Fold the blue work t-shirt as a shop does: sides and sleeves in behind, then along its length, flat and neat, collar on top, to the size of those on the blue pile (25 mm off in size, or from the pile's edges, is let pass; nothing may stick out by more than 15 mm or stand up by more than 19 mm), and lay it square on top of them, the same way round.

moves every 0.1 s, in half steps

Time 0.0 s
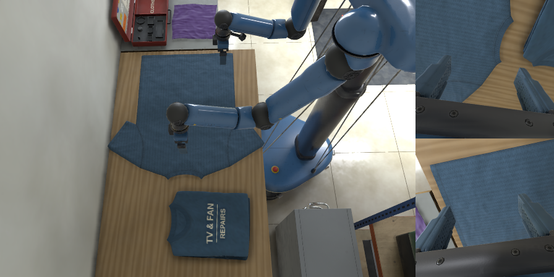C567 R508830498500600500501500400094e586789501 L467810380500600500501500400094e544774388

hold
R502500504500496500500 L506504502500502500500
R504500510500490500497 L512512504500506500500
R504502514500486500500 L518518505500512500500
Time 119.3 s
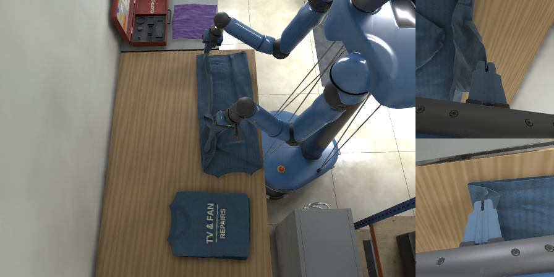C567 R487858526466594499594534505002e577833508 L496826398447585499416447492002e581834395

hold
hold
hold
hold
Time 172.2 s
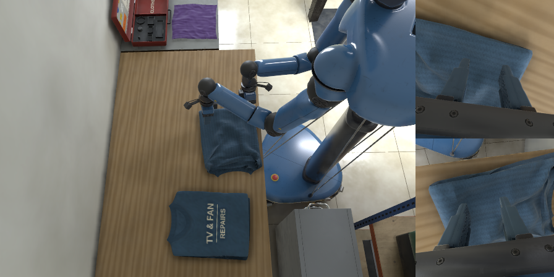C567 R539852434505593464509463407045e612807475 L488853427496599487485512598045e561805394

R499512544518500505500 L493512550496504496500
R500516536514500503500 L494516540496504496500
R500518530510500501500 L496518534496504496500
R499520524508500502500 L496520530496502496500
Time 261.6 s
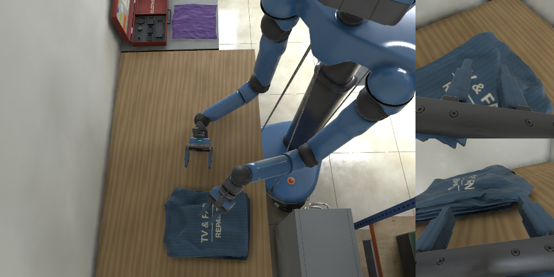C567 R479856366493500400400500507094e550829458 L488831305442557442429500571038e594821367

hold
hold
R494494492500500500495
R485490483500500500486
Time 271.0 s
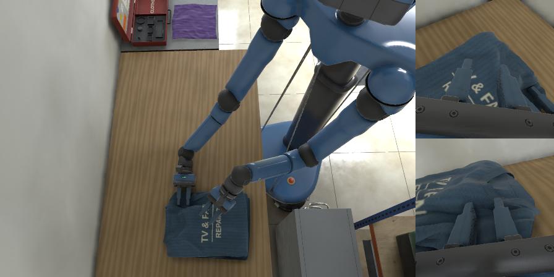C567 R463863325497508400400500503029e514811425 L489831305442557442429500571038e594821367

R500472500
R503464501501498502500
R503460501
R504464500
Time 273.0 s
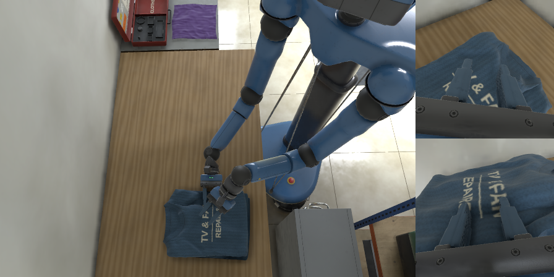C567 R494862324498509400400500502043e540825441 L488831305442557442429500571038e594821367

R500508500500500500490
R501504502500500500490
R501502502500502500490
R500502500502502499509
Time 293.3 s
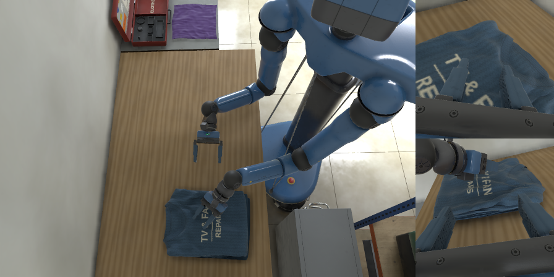C567 R490840366495524403400500505094e560844463 L482852304441550436426500568047e590835368

L513506489
hold
hold
L509504487500498500500
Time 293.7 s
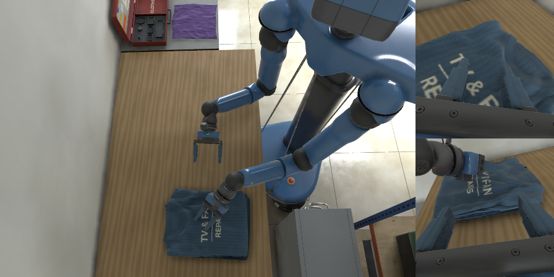C567 R490840366495524403400500505094e560844463 L483852303441550436426500568047e592836368

L518508473500496500496
L522514471
L519520475499498498500
L513528485
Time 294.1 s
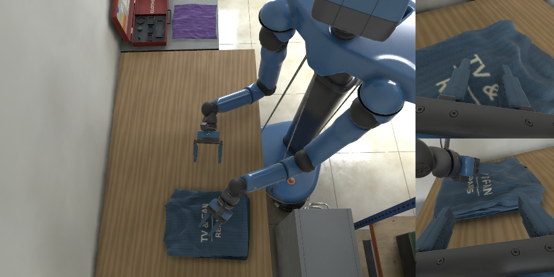C567 R490840366495524403400500505094e560844463 L487855297443550435425500566043e594836366

L504532496
L502534499
L502532499
L503520501
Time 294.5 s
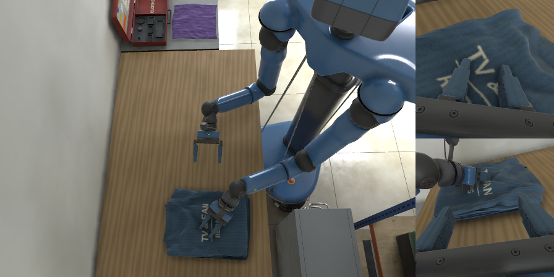C567 R490840366495524403400500505094e560844463 L488863297443550435425500566043e595837366

hold
hold
hold
L500492500
L500478500
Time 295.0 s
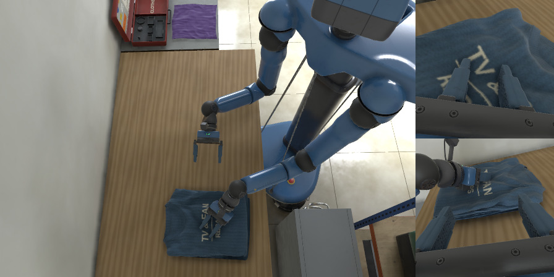C567 R490840366495524403400500505094e560844463 L488862297443550435425501566043e595837367

L500470500
L499466498500500500497
L497468495
L496472488500498500496
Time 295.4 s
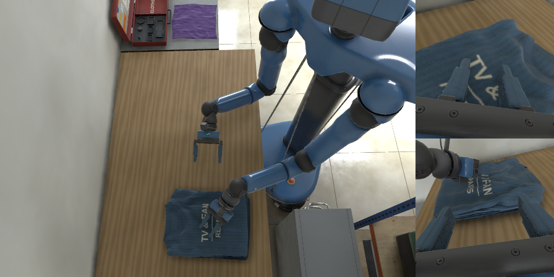C567 R490840366495524403400500505094e560844463 L488856297443550435425501566043e594836366

L491478473
L484484459500498500496
L481490452500498500500
L482498451500498500500
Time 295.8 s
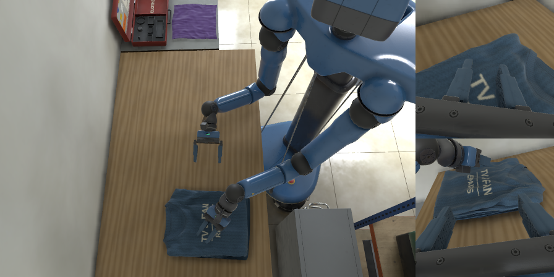C567 R490840366495524403400500505094e560844463 L485852288444550434424501565037e589833362

L483506453500498500500
L484514454500498500496
L489518470501498502500
L495522485
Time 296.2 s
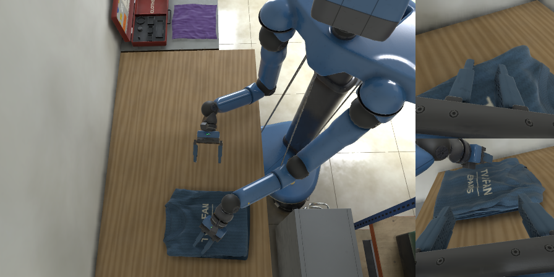C567 R490840366495524403400500505094e560844463 L481855279445550433423500563033e583829356

L499528494
L502530499
L501532502
L501530502
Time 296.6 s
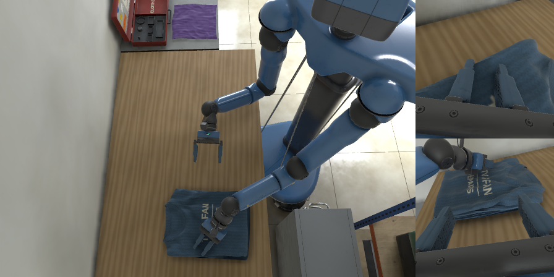C567 R490840366495524403400500505094e560844463 L481861278445550433423500563033e583829356

L500518500
hold
hold
L500500500
L500488500
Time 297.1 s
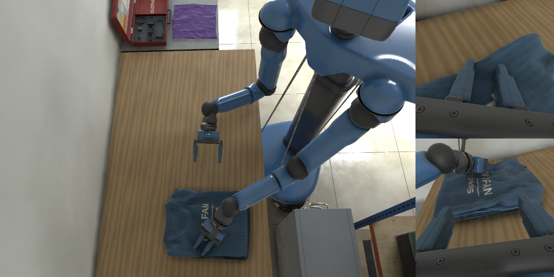C567 R490840366495524403400500505094e560844463 L481863278445550433423500563033e583829356

L500476500
L500468500
L500466500
L503468501500498500500
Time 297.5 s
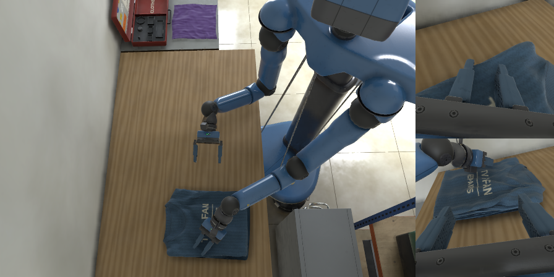C567 R490840366495524403400500505094e560844463 L481858278445550433423500563033e583829356

L511474499500496500500
L526478498500496500500
L542482499500494500500
L550488498500494500500
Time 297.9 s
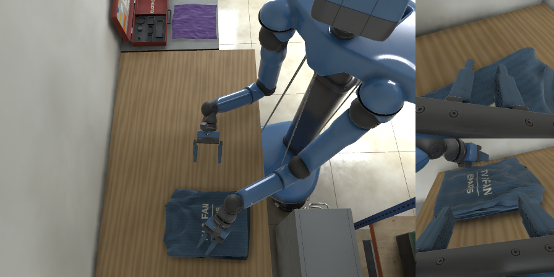C567 R490840366495524403400500505094e560844463 L485853278447550432421500561033e587831357

L552498497500494500500
L550508498500494500500
L547514499500494500500
L531520500
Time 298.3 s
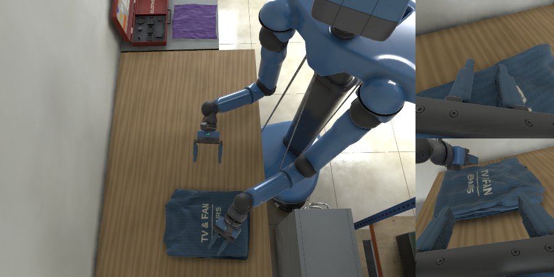C567 R490840366495524403400500505094e560844463 L498853278451551429418500557033e594835360

L515524499499498498500
L504528498499498498500
L500532500
L500530500
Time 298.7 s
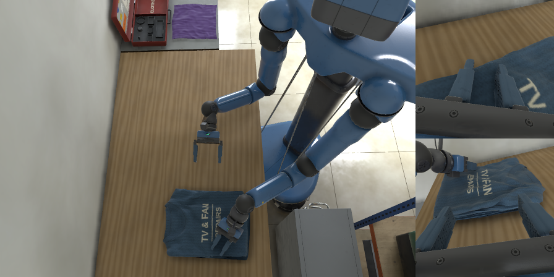C567 R490840366495524403400500505094e560844463 L499860277452551428417500556033e596836361

L501528502
L501518502
hold
L500502500500500500500
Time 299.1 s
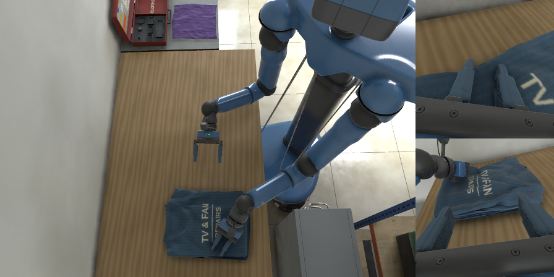C567 R490840366495524403400500505094e560844463 L500863277452550428417500556032e596836361

hold
hold
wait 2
L500488500
L500474500
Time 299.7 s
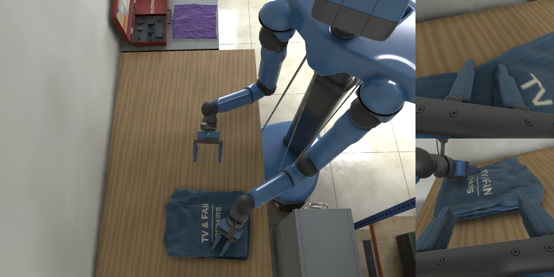C567 R490840366495524403400500505094e560844463 L500862277452550428417501556033e596836361

L500466500
L500466500
L502470504
L504474512501500502504
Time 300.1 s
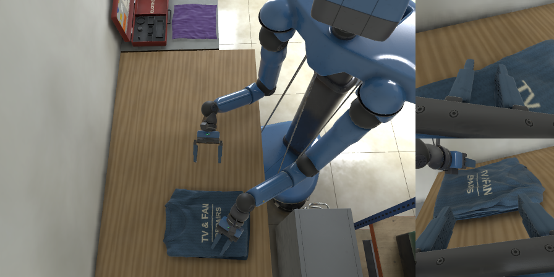C567 R490840366495524403400500505094e560844463 L500855278452550428417500556033e596836361

L509478527
L511482541500502500506
L513490549
L514498551500500500503
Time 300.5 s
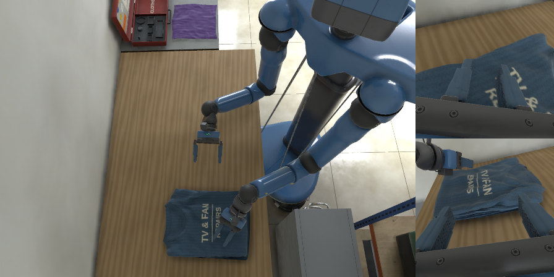C567 R490840366495524403400500505094e560844463 L502852286451550429418500557039e600838365

L515508548500502500500
L513514545
L509520531
L504524516
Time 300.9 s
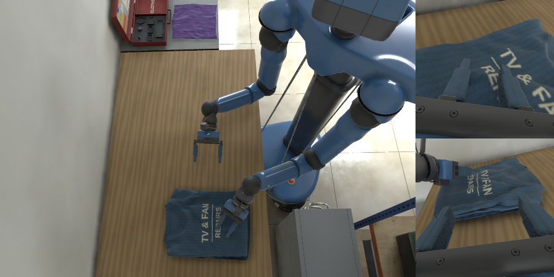C567 R490840366495524403400500505094e560844463 L505855296450550429418500558042e605841370

L500528504
L501532502
L500534500
L500528500
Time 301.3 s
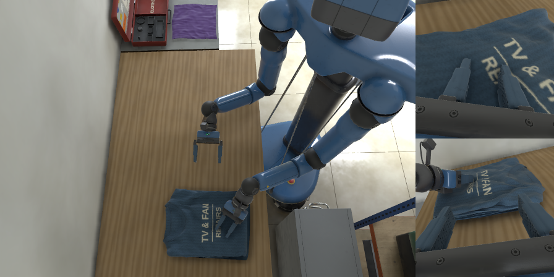C567 R490840366495524403400500505094e560844463 L505862296450550429418500558042e606841371

L500516500
hold
L500504500
hold
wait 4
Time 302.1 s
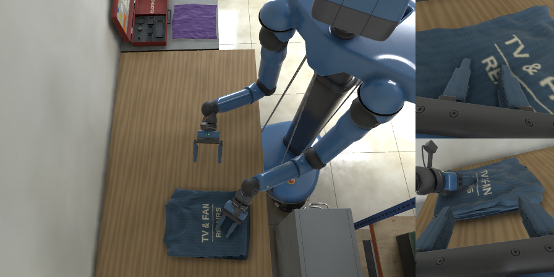C567 R490840366495524403400500505094e560844463 L505864296450550429418500558042e606841371

hold
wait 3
L500486500
L500472500
L500464500
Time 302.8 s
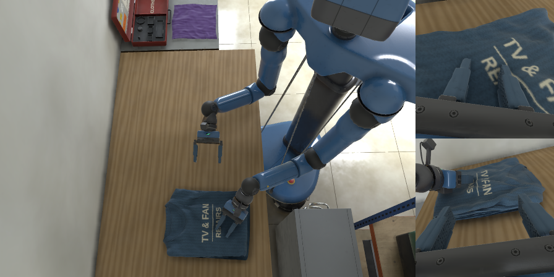C567 R490840366495524403400500505094e560844463 L505862296450550429418500558042e606841371

L502462499498500501497
L507468505
L515476513500498500495
L528482524
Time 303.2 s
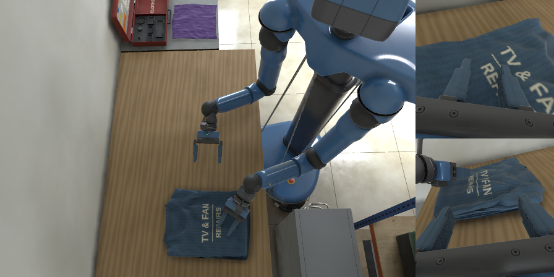C567 R490840366495524403400500505094e560844463 L507854298450550429418500557036e607841371

L539484534500498500496
L546490540500496500500
L546498540500496500497
L545506538
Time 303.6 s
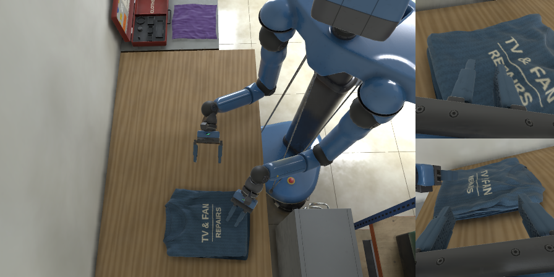C567 R490840366495524403400500505094e560844463 L516852306452550428417500555029e616843376

L545512536500498500497
L533516526500496500500
L519520515
L508528507
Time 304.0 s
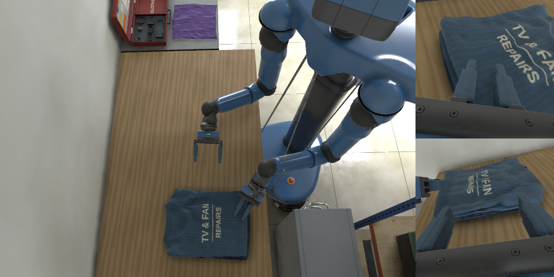C567 R490840366495524403400500505094e560844463 L523855312453550427416500554026e625844380

L502534504
L500534500
L500532500
L500520500
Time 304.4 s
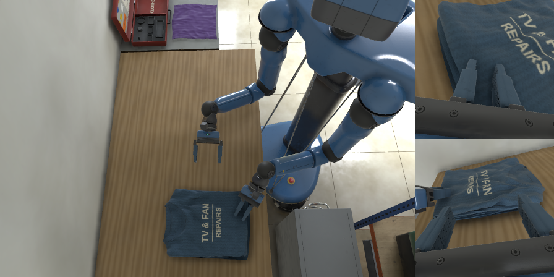C567 R490840366495524403400500505094e560844463 L524863312453550427416500554026e626844380

hold
L500502500
L500500500
L500488500
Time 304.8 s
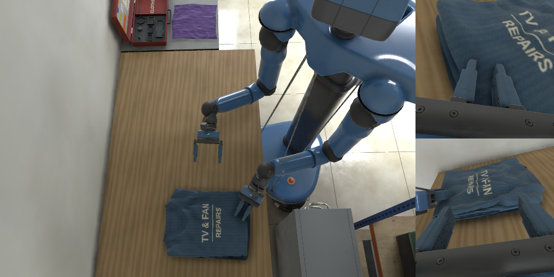C567 R490840366495524403400500505094e560844463 L524863312453550427416500554026e626844380

L500476500
L500470500
L500468500
L501470497500498500500
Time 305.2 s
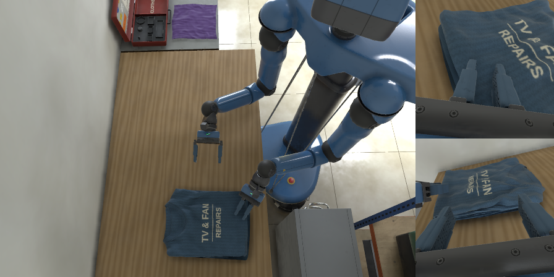C567 R490840366495524403400500505094e560844463 L524857312453550427416500554026e625844380

L500472491
L499476476500496500500
L498480461500496500500
L499490453500496500500
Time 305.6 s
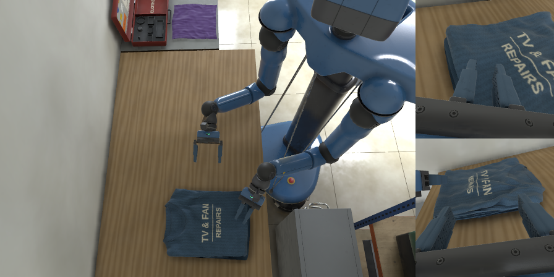C567 R490840366495524403400500505094e560844463 L523852306455550426414500551026e622844378

L498498452500496500500
L499508453500494500500
L499514458
L500520473500496500500
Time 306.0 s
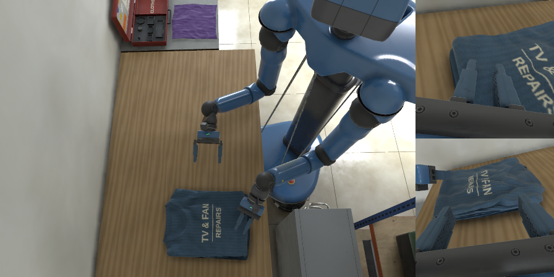C567 R490840366495524403400500505094e560844463 L523854296458550425413500549026e618843376

L501524488
L500526496
L502530499
L501530502
